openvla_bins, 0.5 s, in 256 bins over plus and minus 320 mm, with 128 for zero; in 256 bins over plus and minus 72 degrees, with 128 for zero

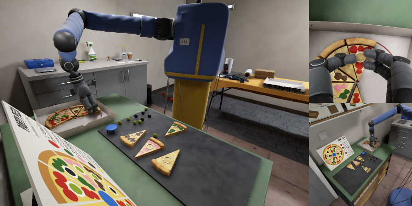R -356 44 807, 14 85 51, 69 28 -66, 15, tips 0 -21 158, 15 16 161, -15 17 158. Base. Camera 394, 2 -91 -41

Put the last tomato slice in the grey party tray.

128 129 129 111 121 143 62 128 125 129 128 132 128 128 132 129 128 128 128
